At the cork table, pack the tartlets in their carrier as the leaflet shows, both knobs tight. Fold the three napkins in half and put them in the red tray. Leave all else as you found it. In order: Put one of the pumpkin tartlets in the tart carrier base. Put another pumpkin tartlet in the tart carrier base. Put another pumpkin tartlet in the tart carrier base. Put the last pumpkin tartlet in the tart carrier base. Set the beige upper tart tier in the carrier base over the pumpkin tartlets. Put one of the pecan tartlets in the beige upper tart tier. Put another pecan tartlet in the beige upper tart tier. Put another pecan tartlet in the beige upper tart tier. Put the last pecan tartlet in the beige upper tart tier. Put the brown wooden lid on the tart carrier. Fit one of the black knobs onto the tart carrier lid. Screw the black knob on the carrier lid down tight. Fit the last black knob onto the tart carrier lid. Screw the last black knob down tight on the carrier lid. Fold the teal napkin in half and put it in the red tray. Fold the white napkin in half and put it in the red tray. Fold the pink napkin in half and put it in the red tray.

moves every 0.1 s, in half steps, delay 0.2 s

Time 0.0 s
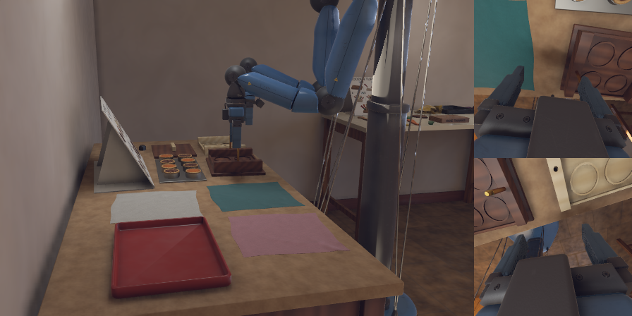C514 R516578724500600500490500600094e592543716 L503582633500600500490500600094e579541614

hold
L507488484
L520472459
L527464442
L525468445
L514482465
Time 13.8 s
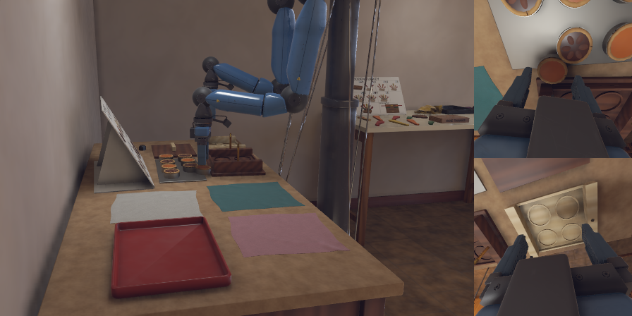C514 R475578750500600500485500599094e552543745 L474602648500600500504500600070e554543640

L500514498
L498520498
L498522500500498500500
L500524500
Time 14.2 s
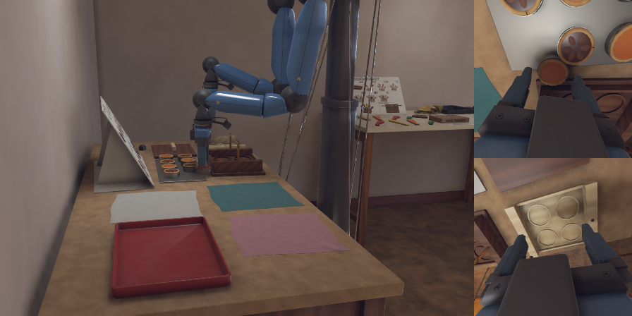C514 R475578750500600500485500599094e552543745 L474604648500600500504500600070e554543640

L500524500
L502522500
L500516500
L500508500
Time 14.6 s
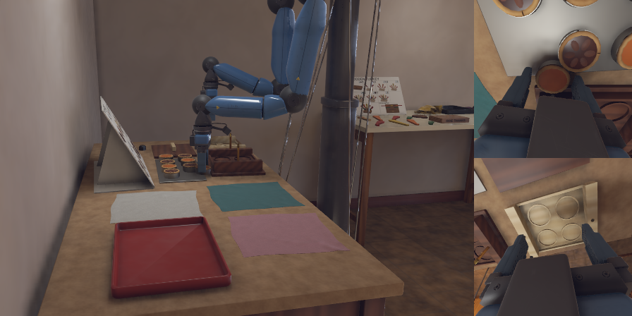C514 R475578750500600500485500599094e552543745 L474609648500600500503500600070e553542640

hold
hold
L502500500498500500497
hold
L500500500500500500500
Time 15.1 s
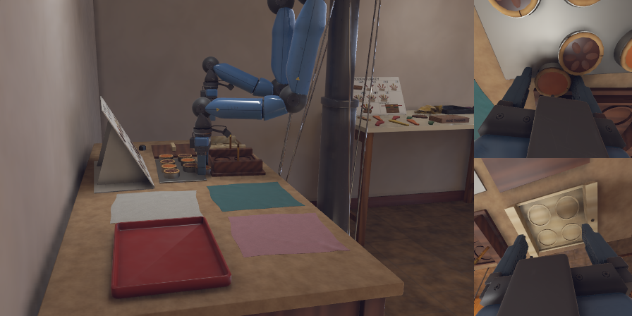C514 R475578750500600500485500599094e552543745 L474611648500600500504500600070e553542640

L500500500500500500497
hold
L500498500500500500497
hold
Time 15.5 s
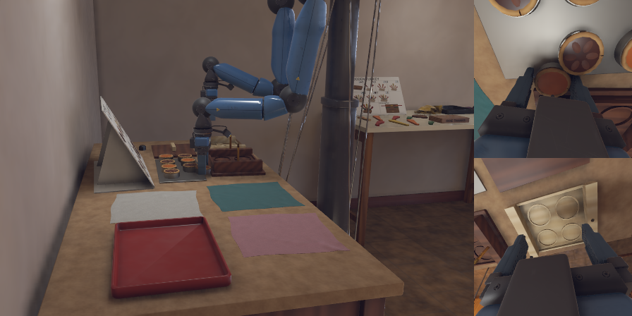C514 R475578750500600500485500599094e552543745 L474611648500600499503501600064e553542640

L500500500500500500497
hold
L500500500500500500497
hold
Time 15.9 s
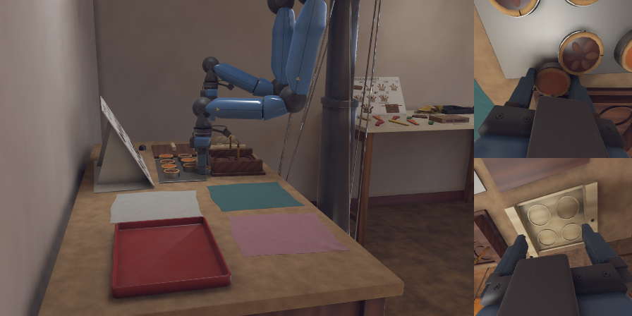C514 R475578750500600500485500599094e552543745 L474611648500600499503501600058e553542640

hold
L500500500500500500497
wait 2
L500490498500500500497
L500482498
L500476500
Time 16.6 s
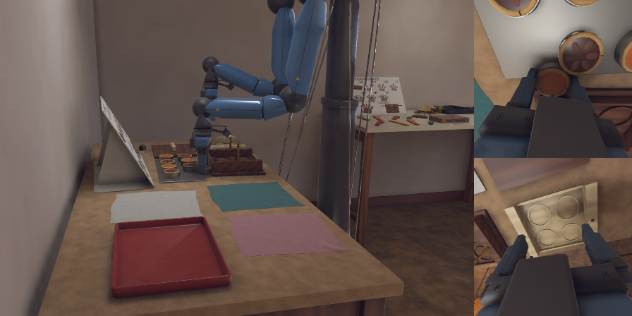C514 R475578750500600500485500599094e552543745 L474611648500600499503501600055e553542640

L500474500
L498476498500500500497
L500480498
L500488500
